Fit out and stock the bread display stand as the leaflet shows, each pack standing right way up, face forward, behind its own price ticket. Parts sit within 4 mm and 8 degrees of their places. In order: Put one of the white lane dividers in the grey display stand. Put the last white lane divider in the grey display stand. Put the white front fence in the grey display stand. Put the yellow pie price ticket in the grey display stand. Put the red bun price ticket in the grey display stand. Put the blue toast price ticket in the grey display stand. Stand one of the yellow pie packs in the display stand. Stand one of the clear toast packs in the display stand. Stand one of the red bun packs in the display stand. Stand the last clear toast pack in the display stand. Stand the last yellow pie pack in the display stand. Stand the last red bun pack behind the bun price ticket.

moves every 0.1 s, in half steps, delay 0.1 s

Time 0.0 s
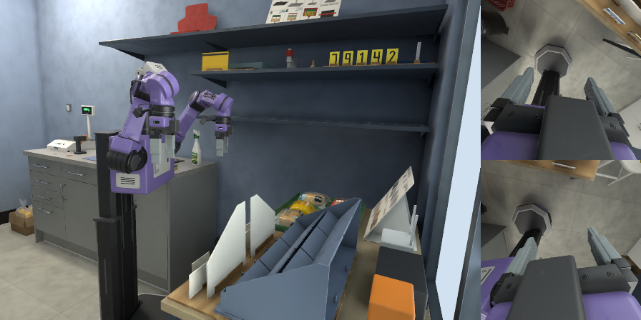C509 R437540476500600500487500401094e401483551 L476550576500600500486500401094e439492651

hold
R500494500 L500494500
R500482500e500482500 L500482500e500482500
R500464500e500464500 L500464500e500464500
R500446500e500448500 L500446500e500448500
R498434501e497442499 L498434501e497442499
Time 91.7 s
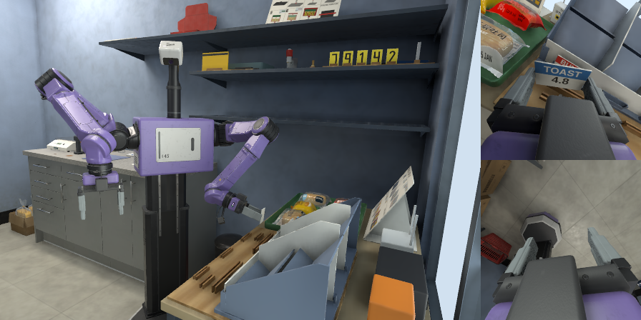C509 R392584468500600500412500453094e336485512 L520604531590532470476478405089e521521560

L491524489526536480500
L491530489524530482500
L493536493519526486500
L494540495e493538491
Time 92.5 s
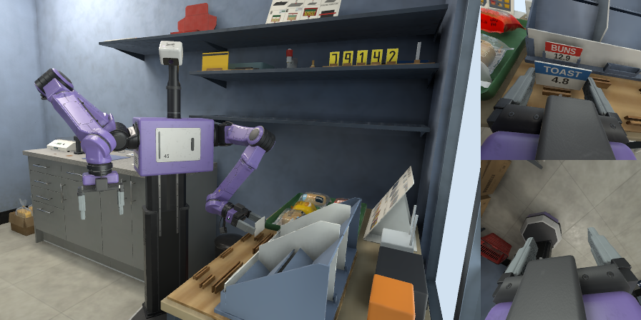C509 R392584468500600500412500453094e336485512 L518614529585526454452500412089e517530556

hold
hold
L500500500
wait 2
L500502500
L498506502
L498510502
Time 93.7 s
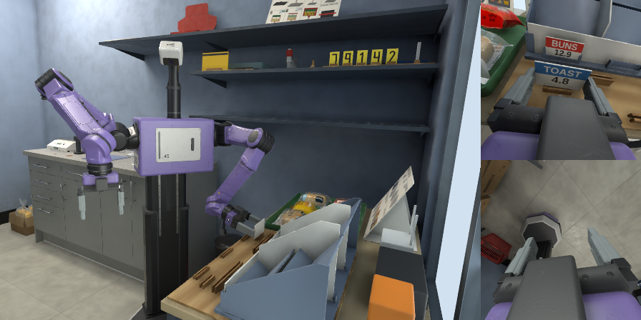C509 R392584468500600500412500453094e336485512 L518617529585526454452500412089e517532555

L500512500
L500512500
L500514500
hold
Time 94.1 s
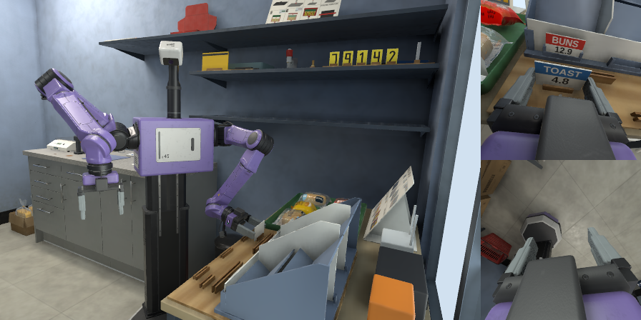C509 R392584468500600500412500453094e336485512 L518619529585526454452500412089e516533555

L500508502
hold
hold
L500500500
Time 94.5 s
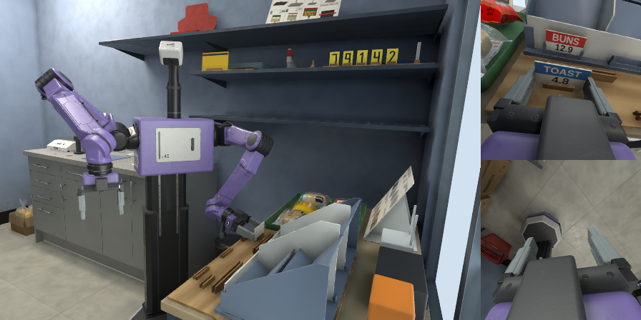C509 R392584468500600500412500453094e336485512 L518620529585526454452500412089e516535554

hold
L500500500502500500510
hold
L498498502
L487490507
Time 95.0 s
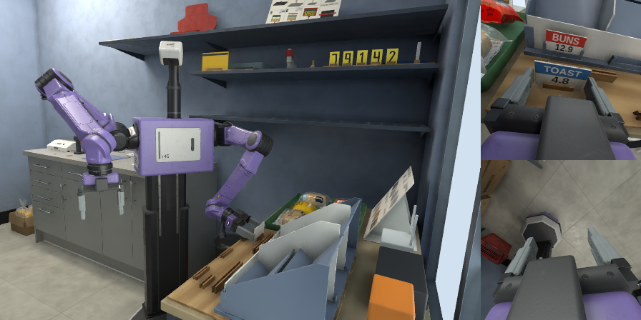C509 R392584468500600500412500453094e336485512 L518620529585526454452500412094e516535554

L477478514498498500500
L474462516494492503500e464458479
L482450516488484505500e466446481
L493436513481474508500
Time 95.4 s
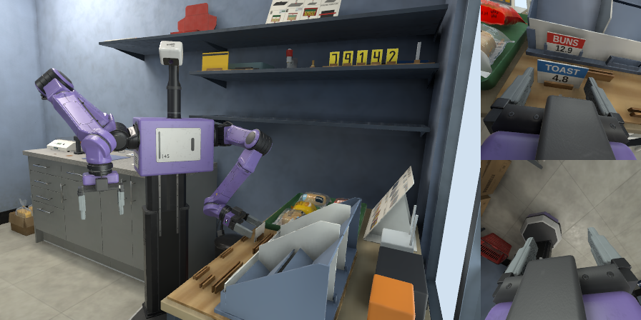C509 R392584468500600500412500453094e336485512 L515617531585526455453499412094e513532553

L499430512477466512500
L505430511475462514500
L507438511475460514500
L507450511473460514500
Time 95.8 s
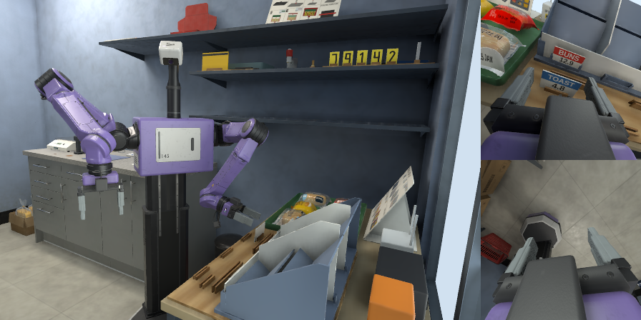C509 R392584468500600500412500453094e336485512 L514607533590527466468486406094e510521552

L507460509473458514500e501458512
L507468507473458514500e503466512
L507474507473460514500e509470515
L507478507473460514500e509474515
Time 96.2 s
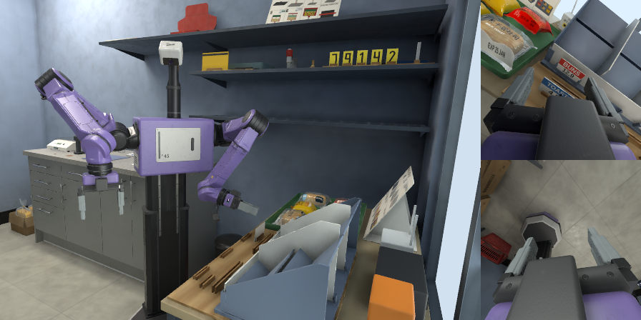C509 R392584468500600500412500453094e336485512 L515599534593531483492470405094e510513554

L507480507473460514500
L507482507475460514500
L505484507475460514500
L506488505475460514500
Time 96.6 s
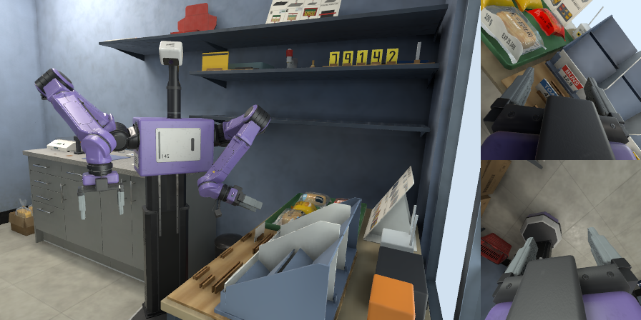C509 R392584468500600500412500453094e336485512 L517596535593537499516456411094e512508557

L506490505473460514500
L504490502473460514500
L504492502473460514500
L504492502473460514500e524488522
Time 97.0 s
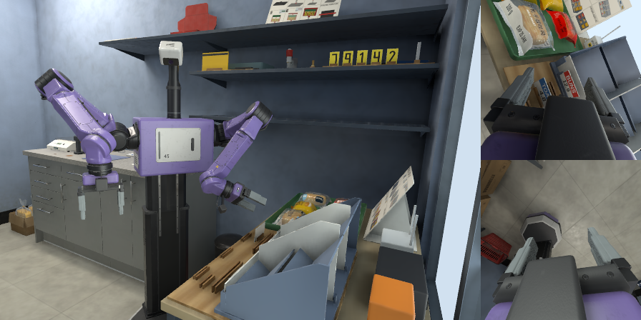C509 R392584468500600500412500453094e336485512 L517594536588545513539446425094e514505559

L504496502473460514500
L504496502473460514500
L502498500472460516500
L502498498474462516500
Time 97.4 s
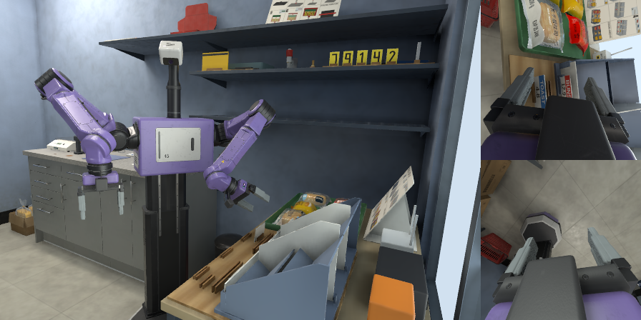C509 R392584468500600500412500453094e336485512 L518593536580555525558440445094e517503563

L500500498475462514500
L500502498473460514500
L500504498473460514500
L500506496473460514500e531502531
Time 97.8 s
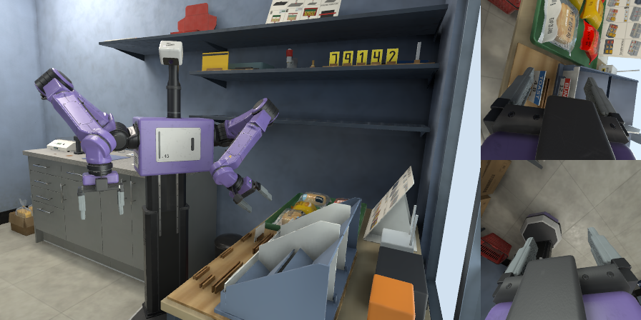C509 R392584468500600500412500453094e336485512 L518593536568566532573439469094e521502567

L502506496473462514500
L501508494472460516500
L501508494472460516500
L501508494474460516500
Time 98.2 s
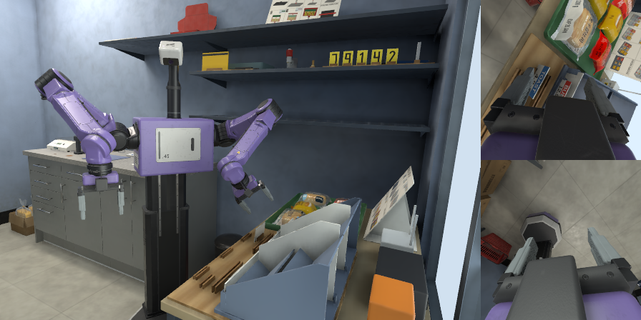C509 R392584468500600500412500453094e335485512 L518594535555576535582443496094e526502572

L501510494475460514500
L499510494473460514500
L499512492473460514500
L499514492473462514500
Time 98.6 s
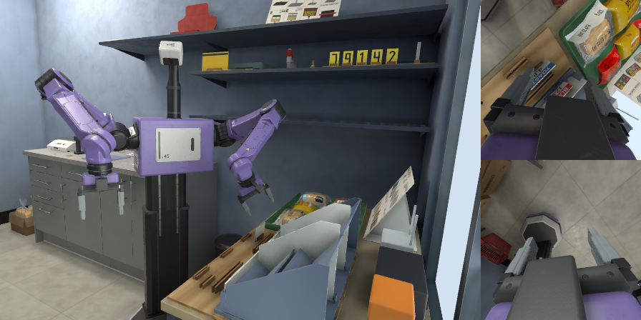C509 R392584468500600500412500453094e335485512 L518596534540585534584451523094e530502577

L499514492473462514500e531516539
L499516492473462514500
L499518492472460516500
L499522490472460516500
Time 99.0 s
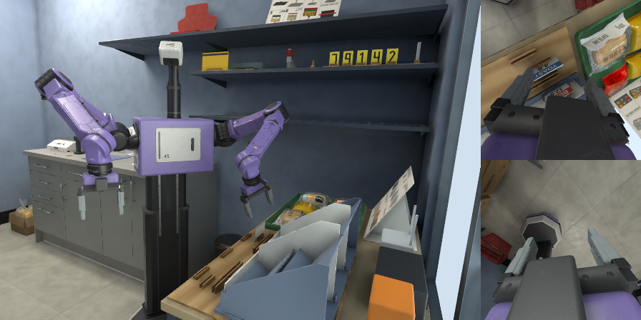C509 R392584468500600500412500453094e335485512 L518598533526593527580463548094e535504583

L497524492472460516500
L497528492475460514500
L497530492475460514500
L497530490473462514500
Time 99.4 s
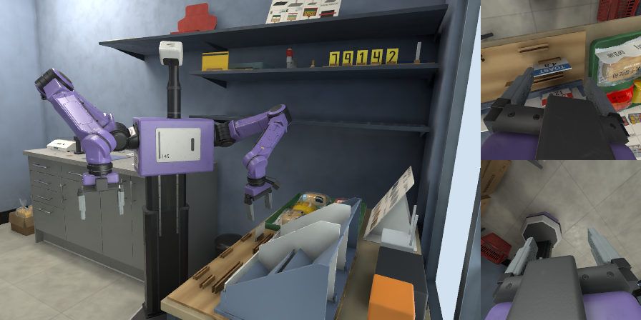C509 R392584468500600500412500453094e335485512 L518602531513598517568479570094e539507590

L497528490473462514500e524528542
L497524492477468512500
L499518494483474510500
L500512498
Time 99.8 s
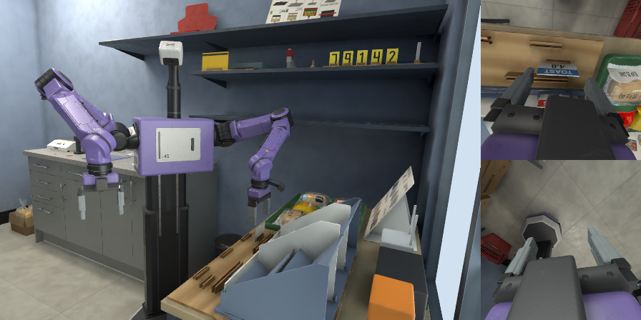C509 R392584468500600500412500453094e336485512 L517606530503600504553495585094e543511596

L500506498494492503500
hold
hold
hold
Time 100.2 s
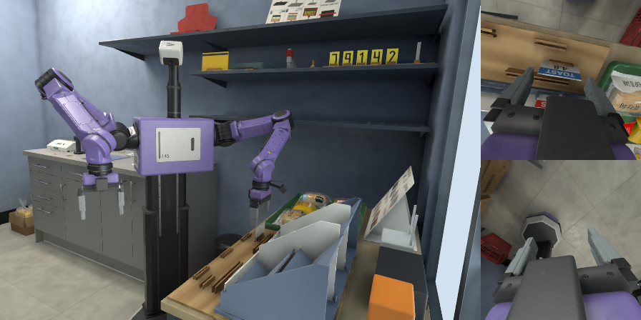C509 R392584468500600500412500453094e336485512 L517608529500600500547500588094e544513598

hold
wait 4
L500516500504500504500
L502530498507500511500
L502540498507500511500
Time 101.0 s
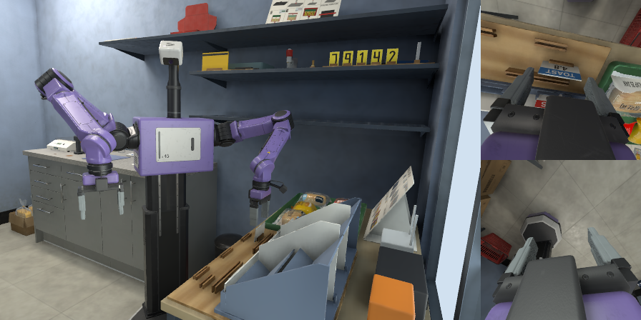C509 R392584468500600500412500453094e336485512 L517608529499600500547501588094e544513598

L502540498505500509500
L498538500
L498534502500500502500
L498524502
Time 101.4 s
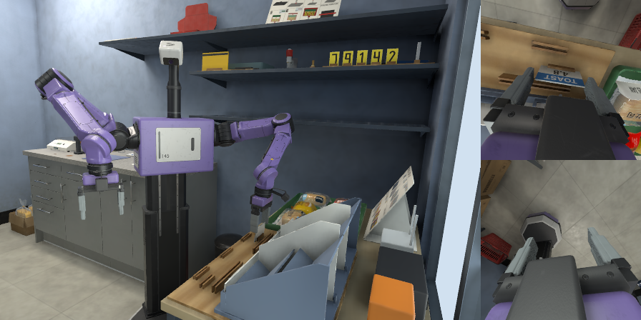C509 R392584468500600500412500453094e336485512 L517615529494600503547500588094e544516595

hold
hold
hold
hold
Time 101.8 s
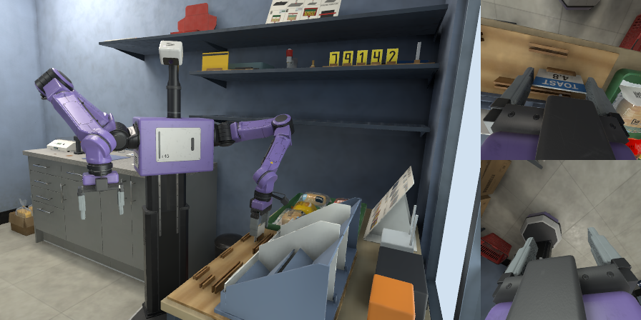C509 R392584468500600500412500453094e336485512 L517618529494600503547500588094e544518594

L500500500500500500486
hold
hold
hold
L500488500
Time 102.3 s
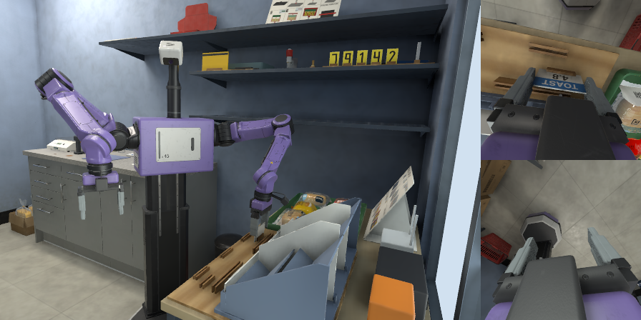C509 R392584468500600500412500453094e336485512 L517618529494600503547500588089e544518594

L502468500
L506448501e504484526
L510436505500498500500
L522432518500490498500
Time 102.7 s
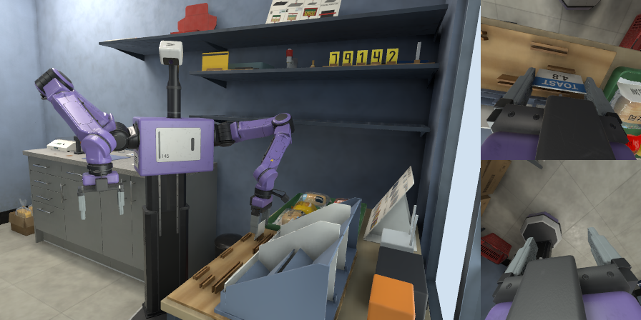C509 R392584468500600500412500453094e336485512 L518614529494600503547500588089e544516596

L541434540502480496500
L561438562502468496500
L575442581505460494500
L582446590505456494500e506518627
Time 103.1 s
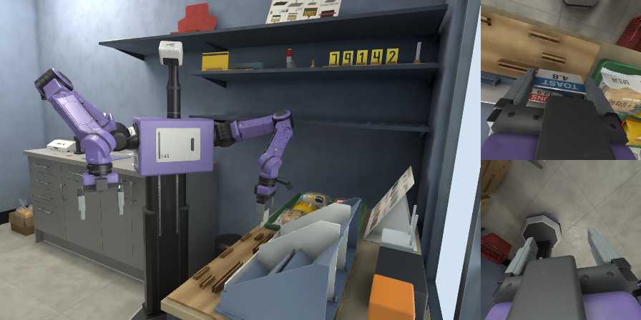C509 R392584468500600500412500453094e335485512 L523603534495600502538500592089e546513606

L586448594505454492500e500536627
L588452592505454492500e495554624
L590458591505454492500e489576616
L594464587505454492500
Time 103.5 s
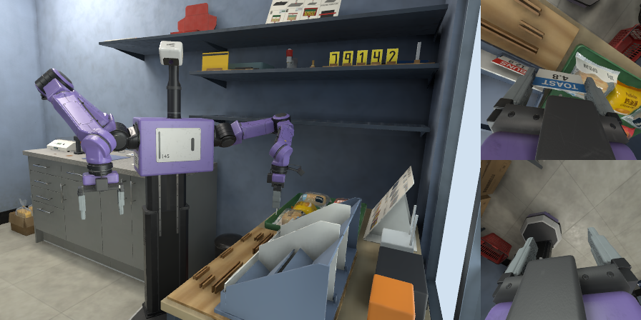C509 R392584468500600500412500453094e335485512 L537594549498600502514498599089e546517628

L599472585505452492500
L605482580505452490500
L610490576505452490500
L612498572507452491500e481564530
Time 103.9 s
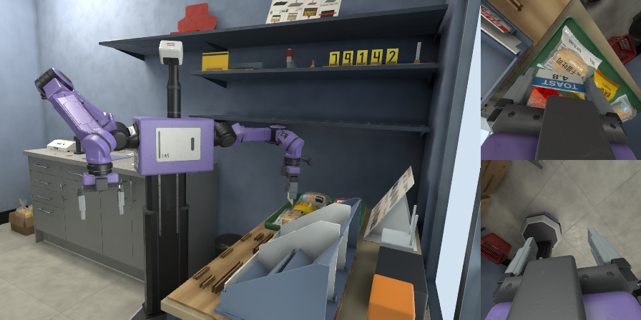C509 R392584468500600500412500453094e336485512 L553589562501600503487497599089e543533644

L614502571505450492500e484548523
L616506569505450492500e489532515
L618508569505452492500e493514509
L618510569505452490500e498502504
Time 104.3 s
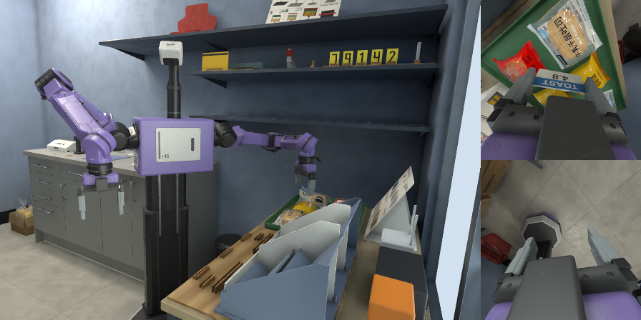C509 R392584468500600500412500453094e335485512 L571589573503600506461496592089e541542648

L618508567505452490500e502496496
L618508567505452490500
L618510569505452490500
L620514571503454490500
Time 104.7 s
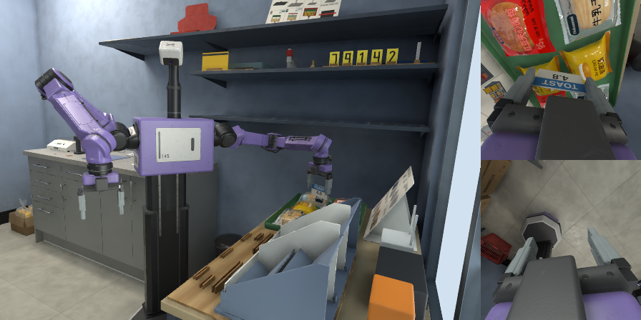C509 R392584468500600500412500453094e335485512 L591590584505599509438496578089e541542648

L620520573503456490500
L617524577503458492500
L615526579503460492500
L606522572503466490500
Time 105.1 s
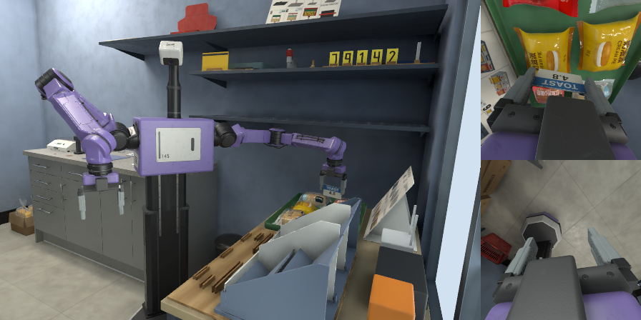C509 R392584468500600500412500453094e336485512 L609593595505599513420497560089e543533644

L589516558503472490500
L565510538503482492500
L538504520501490494500
hold
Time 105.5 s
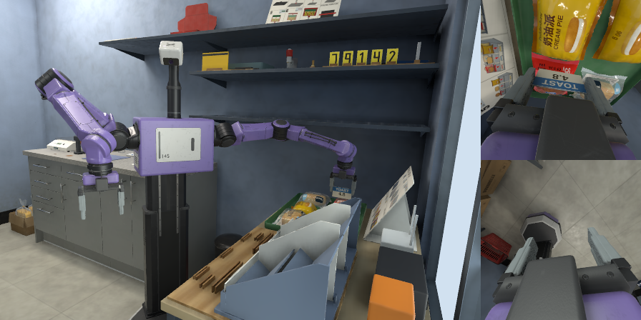C509 R392584468500600500412500453094e336485512 L624597605506599515411499545089e547524632

hold
hold
hold
hold
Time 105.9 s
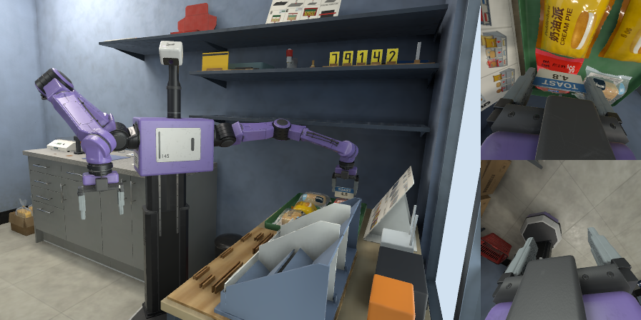C509 R392584468500600500412500453094e336485512 L626597606508599515410500544089e547524630

L504522504
L505544509498500500500
L507566513498502502500
L509574515496502502500
L510564519
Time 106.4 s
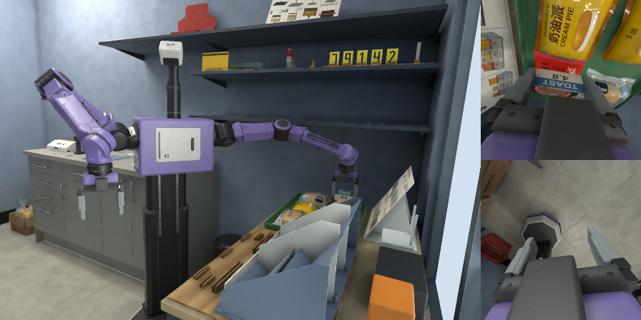C509 R392584468500600500412500453094e336485512 L627603607507599514410500544089e548526628

L514546523
L517524530
L517510534
L509504529
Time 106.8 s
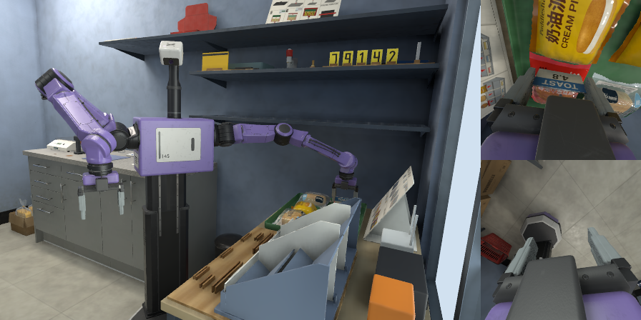C509 R393584468500600500412500453094e336485512 L629612611506599513411500545089e549530624

L498506520
L484510503502498498500
L471512485504498498500
L468512479506498497500
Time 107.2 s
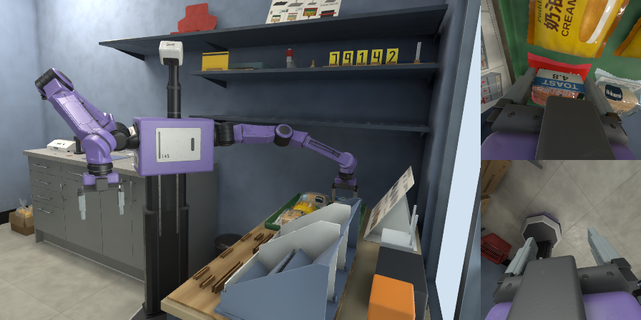C509 R392584468500600500412500453094e336485512 L629613614507599513410500544089e548531625

L470514479508498497500
L477518486508498497500
L482522494510500497500
L488524497511500495500
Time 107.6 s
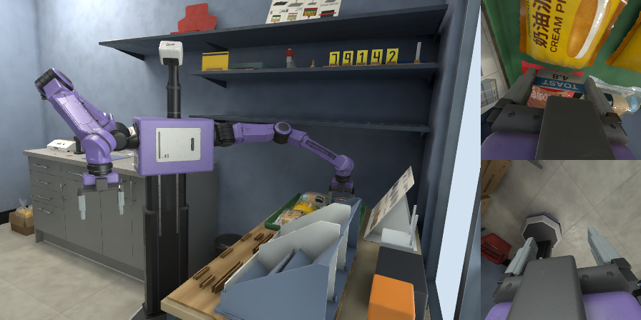C509 R392584468500600500412500453094e336485512 L625615611509598518410500543089e548528629

L490524501512500495500
L492520501513500493500
L494516501517500492500e501500490
L496512502525500488500
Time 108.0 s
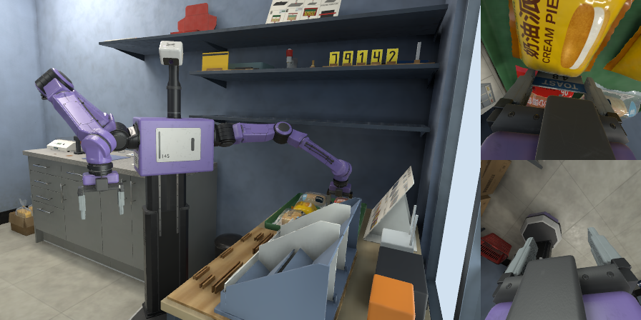C509 R392584468500600500412500453094e336485512 L623619611511596524410500543089e548528628

L500510500534500485500
L502508504538500481500
L503508506540500482500
L505508511534500485500
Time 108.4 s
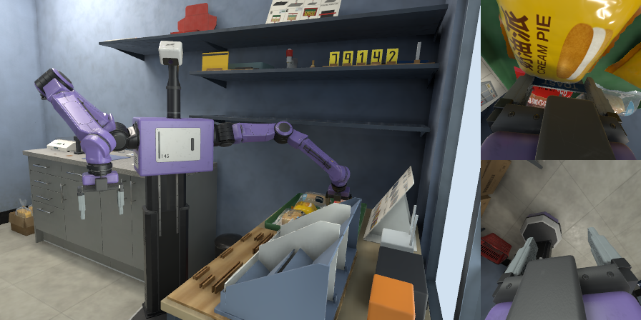C509 R392584468500600500412500453094e335485512 L622621611519590539410500543089e549527622

L505508511527500488500
L503506506517500493500
hold
hold
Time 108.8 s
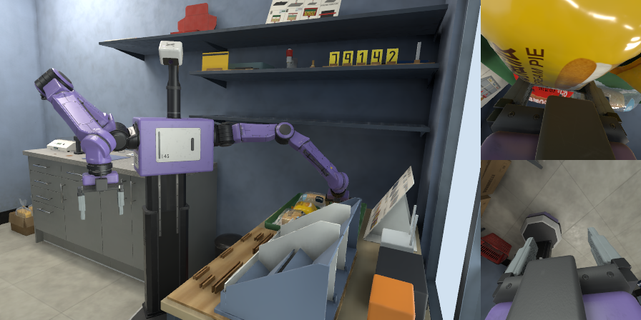C509 R392584468500600500412500453094e336485512 L623622612526580553410501543089e549528614

hold
hold
hold
L502492502500494502500
L504482502500486502500
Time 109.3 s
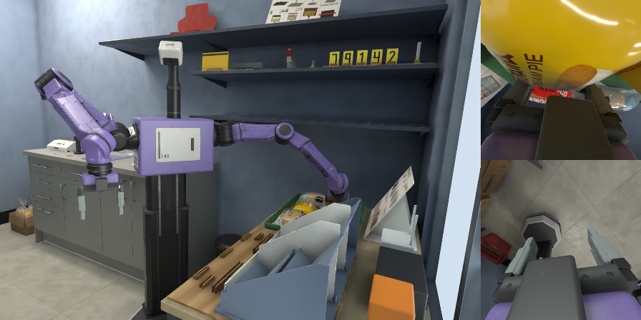C509 R392584468500600500412500453094e336485512 L623622612527579555410500543089e549528613

L504472498500478500500
L504466496500476500500
L505462494500474500500
L504464496500476500500
